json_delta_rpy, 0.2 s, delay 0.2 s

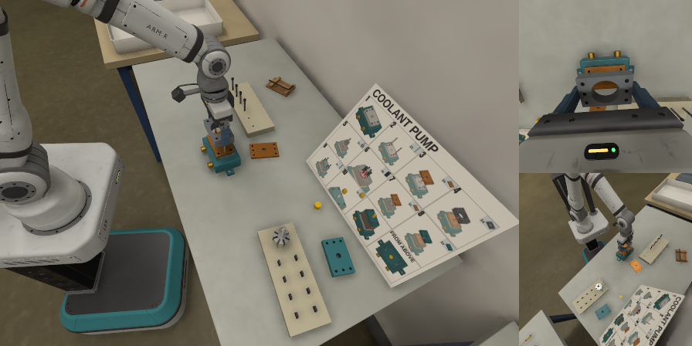R 483 176 123, 0 0 -100, -37 93 0, 92. Base. Camera 526 -362 693, 9 56 -83, 100 -8 5

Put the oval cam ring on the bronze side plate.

{"arm": {"position": {"x": 0.0, "y": 0.2, "z": -5.1}, "grip": 0.74}}
